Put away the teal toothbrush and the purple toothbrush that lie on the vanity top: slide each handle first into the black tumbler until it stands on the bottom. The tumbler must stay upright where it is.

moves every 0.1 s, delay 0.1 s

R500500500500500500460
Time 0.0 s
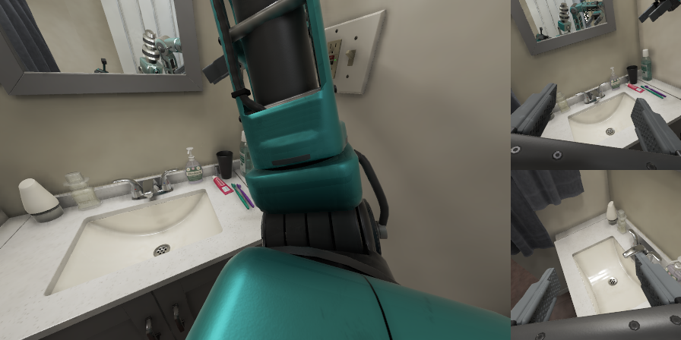C528 R476498359414550486485503599094e499463298 L433509246489507599591541507094e417561150

R499504501499502499460
R496511503499505497460
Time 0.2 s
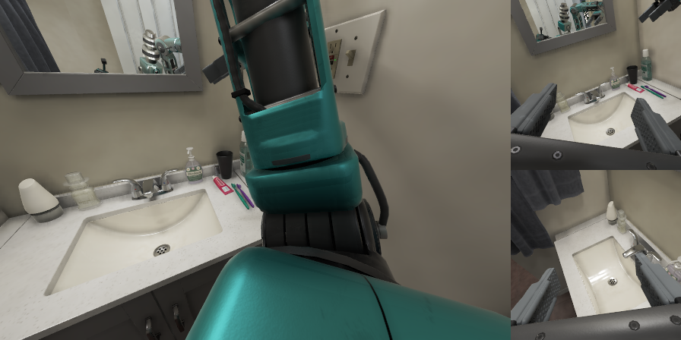C528 R476498359414550486486503599093e499463298 L433509246489507599591541507094e417561150

R494520507498509494460
R493529510496513491460
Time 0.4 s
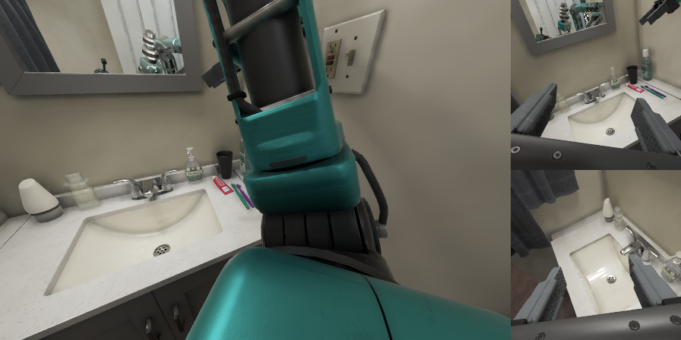C528 R475502360415552490491505599075e497463297 L433509246489507599591541507094e416561150

R495535513496515490460
R497538515496515489460
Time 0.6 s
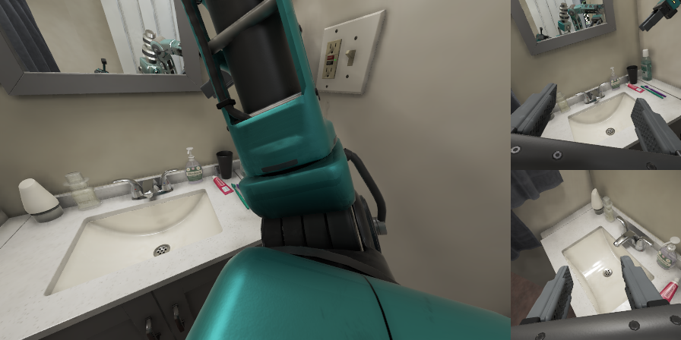C528 R473509363419558497502508600057e493465297 L433509246489507599591541507094e416561150

R499540516496515489461
R501541518496516490500
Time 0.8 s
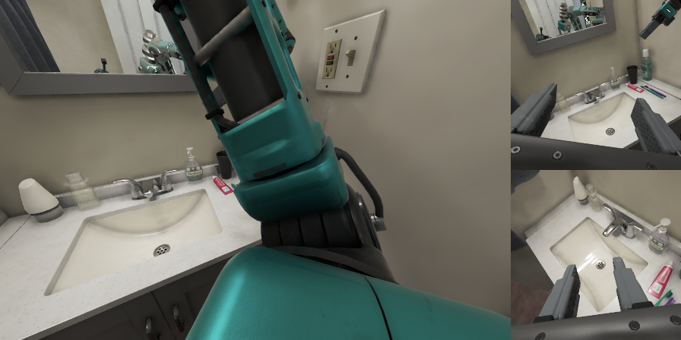C528 R473517366424565504514511598039e487468297 L433509246489507599591541507094e416561150

R504543519496516490500
R506545520495516490500
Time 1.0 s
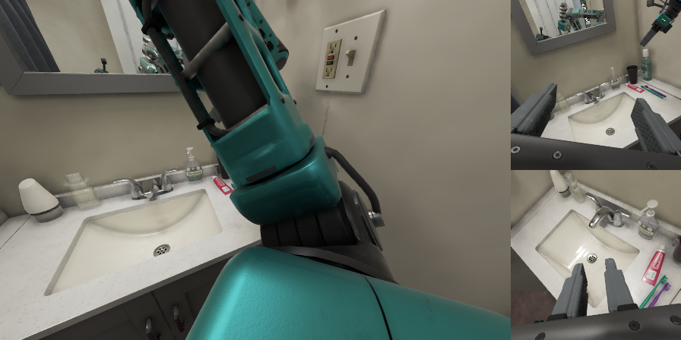C528 R473527370430570511527512596021e482471299 L433509246489507599591541507094e417561150

R508546521495516490500
R509546522496516490500
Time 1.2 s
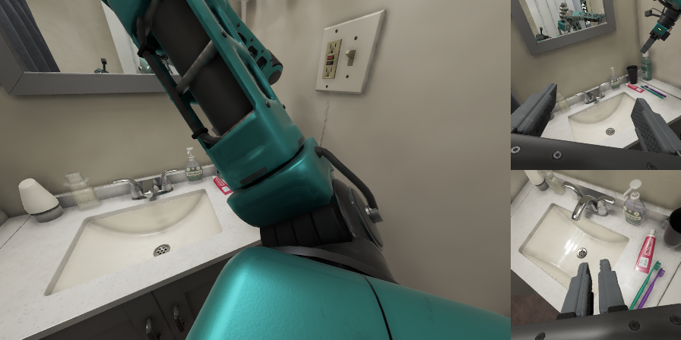C528 R474534373435575515536513592013e477475302 L433509246489507599591541507094e417561150

R510547523496515490500
R512548524496516490500
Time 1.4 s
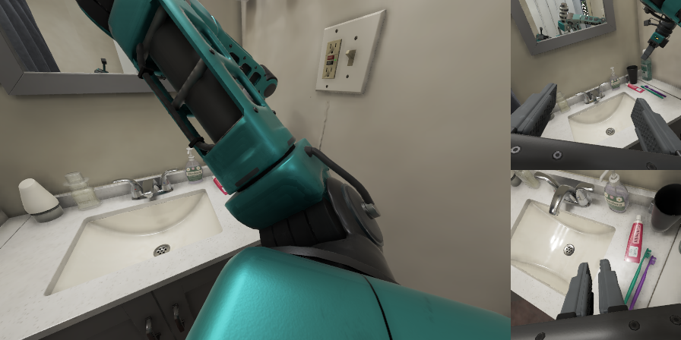C528 R477547379445581521551513585013e473480306 L433509246489507599591541507094e416561150

R513548524495516490500
R513548523495515490500e490529521
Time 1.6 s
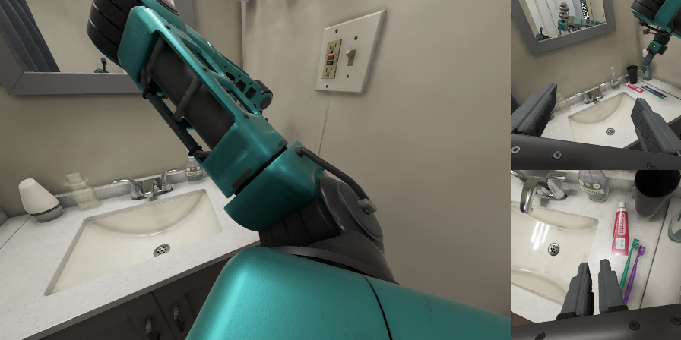C528 R479558385454586524562511578013e469487310 L433509246489507599591541507094e417561149

R513548523496515490500
R513548522496516490500
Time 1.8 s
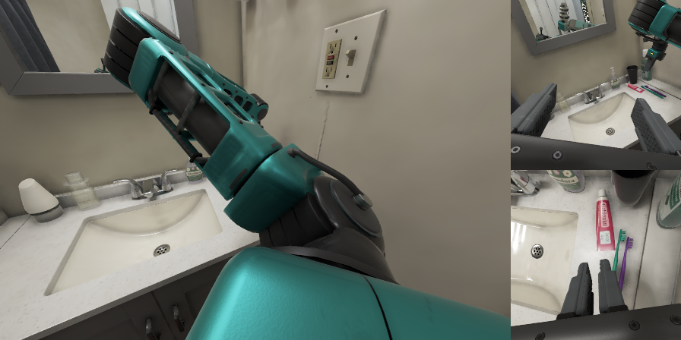C528 R482569390464590525571509570013e467493316 L433509246489507599591541507094e417561149

R511548521495516491500
R509546519495515491500
